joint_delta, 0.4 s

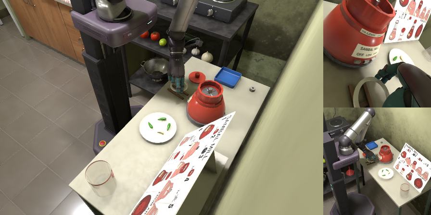R joints -21 68 19 127 72 -58 13, 328 90 59, 0 0 -100, 63 -78 0, 78, tips 15 1 125, 24 94 125, 6 94 125, -10 42 56, -22 41 51. Torso joints 847. Base. Camera 738 -569 803, -40 51 -77, 79 62 0

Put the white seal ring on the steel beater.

R574259535552635560259485t500512500i499495501m499494500r500499500l500500500 B500500500
